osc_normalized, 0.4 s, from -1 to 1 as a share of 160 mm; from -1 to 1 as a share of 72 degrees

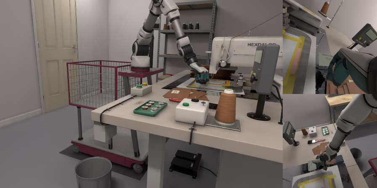R 796 -338 840, 6 -3 -100, 88 -47 7, 0, tips 18 41 107, 20 51 108, 6 44 67, -10 41 60. Camera 924 -1518 1045, -40 89 -24, 91 42 3

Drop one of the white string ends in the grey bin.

[-0.258, -0.362, 0.173, 0.000, 0.001, -0.059, 1.00, 0.000, 0.000, 0.000, 0.000, 0.000, 0.000, 0.000, 0.000, 0.000, 0.000, 0.000, 0.000]
